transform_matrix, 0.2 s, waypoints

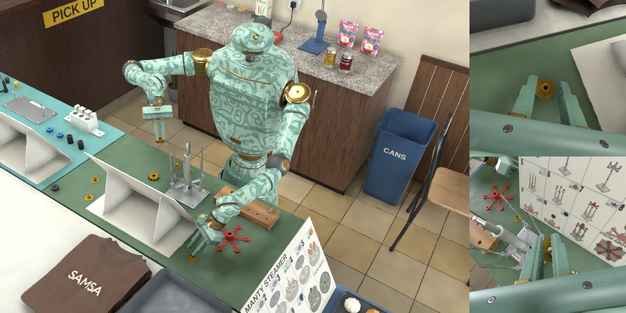R 531 -120 262, 48 50 -72, 72 -69 0, 11. L 751 208 45, 53 -31 -79, -50 -87 0, 29. Base. Camera 1607 845 1356, -67 -39 -63, -54 84 6
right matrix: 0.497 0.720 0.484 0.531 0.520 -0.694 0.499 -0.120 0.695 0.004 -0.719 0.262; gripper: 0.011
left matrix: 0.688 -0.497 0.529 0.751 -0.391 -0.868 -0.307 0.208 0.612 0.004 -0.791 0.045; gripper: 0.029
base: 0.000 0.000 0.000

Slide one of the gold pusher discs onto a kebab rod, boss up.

right matrix: 0.465 0.761 0.452 0.505 0.549 -0.648 0.527 -0.077 0.695 0.003 -0.719 0.267; gripper: 0.000
